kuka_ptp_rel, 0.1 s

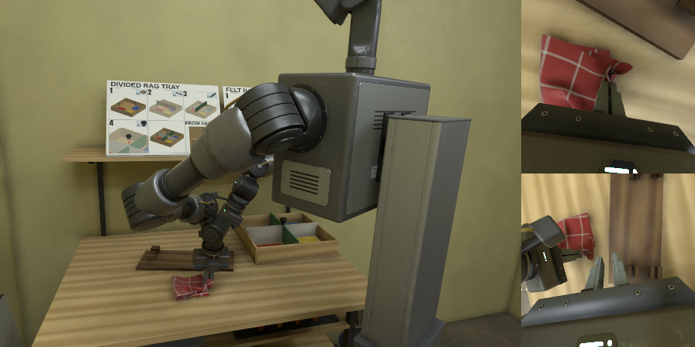R joints 65 17 -93 87 -47 -24 86, 535 4 117, 23 42 -88, 87 -49 0, 16. L joints 54 17 -92 87 -61 -45 120, 469 87 16, 25 -6 -97, -46 -88 -6, 2. Torso joints 868. Base. Camera -350 705 614, 68 -70 -22, -71 -70 4

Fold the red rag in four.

R: PTP_REL {A1 0.00, A2 0.09, A3 0.01, A4 0.24, A5 -0.02, A6 -0.13, A7 0.09}
L: PTP_REL {A1 0.95, A2 0.70, A3 1.06, A4 2.14, A5 -2.97, A6 0.14, A7 2.31}
L: GRIP(0.2)
